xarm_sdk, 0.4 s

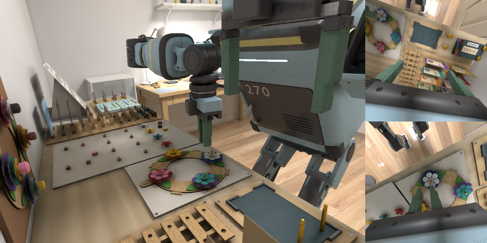R 381 0 57, 0 0 -100, 29 96 0, 19. L 489 263 240, 0 0 -100, 0 100 0, 110. Base. Camera 713 424 298, -50 -80 -33, -83 55 -7
right.set_servo_cartesian([381.0, -0.3, 56.7, -179.8, 0.1, 163.2])
right.set_gripper_position(148)
left.set_servo_cartesian([489.3, 263.2, 239.9, -180.0, 0.0, -180.0])
left.set_gripper_position(850)
base.move(0.0, 0.0, 0.0)

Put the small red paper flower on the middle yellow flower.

right.set_servo_cartesian([406.5, -79.4, 56.4, -179.9, 0.1, 171.4])
left.set_servo_cartesian([489.4, 262.8, 240.0, -180.0, 0.0, -180.0])
base.move(-0.1, -0.2, 0.0)
